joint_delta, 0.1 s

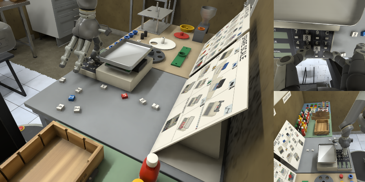R joints -74 29 -24 119 1 45 116, 337 348 60, 1 -9 -100, 8 -99 9, 27, tips 0 -28 162, 30 119 162, 0 23 162, -30 124 157. Torso joints 767. Camera 847 -177 470, -35 69 -63, 86 50 7

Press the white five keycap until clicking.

R524445505593502436448499t500502497i500504496m500500499r500500500
